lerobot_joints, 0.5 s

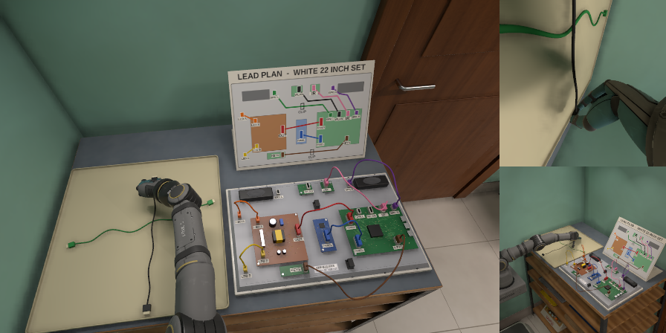R joints 11 72 29 42 -139 -34 30, 762 111 878, 82 4 -57, -3 100 2, 6, tips 13 25 105, 14 51 105, 5 38 54. Torso joints 487. Base. Camera 258 -111 1601, 58 -7 -81, -12 -99 0
{"j1.pos": 11.0, "j2.pos": 71.6, "j3.pos": 29.3, "j4.pos": 41.5, "j5.pos": -139.4, "j6.pos": -33.9, "j7.pos": 29.8, "grip.pos": 8, "thumb_x.pos": 12.9, "thumb_y.pos": 25.3, "thumb_z.pos": 104.6, "index_x.pos": 13.7, "index_y.pos": 50.9, "index_z.pos": 105.5, "middle_x.pos": 5.3, "middle_y.pos": 37.5, "middle_z.pos": 53.5, "t1.pos": 486.5, "forward.pos": 0.0, "left.pos": 0.0, "turn_left.pos": 0.0}

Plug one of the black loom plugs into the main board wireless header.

{"j1.pos": 12.8, "j2.pos": 62.0, "j3.pos": 28.0, "j4.pos": 51.7, "j5.pos": -137.3, "j6.pos": -29.7, "j7.pos": 35.9, "grip.pos": 0, "thumb_x.pos": 15.2, "thumb_y.pos": 38.4, "thumb_z.pos": 100.6, "index_x.pos": 14.7, "index_y.pos": 37.9, "index_z.pos": 101.5, "middle_x.pos": 5.3, "middle_y.pos": 37.8, "middle_z.pos": 53.1, "t1.pos": 486.6, "forward.pos": -0.1, "left.pos": 0.1, "turn_left.pos": 0.0}
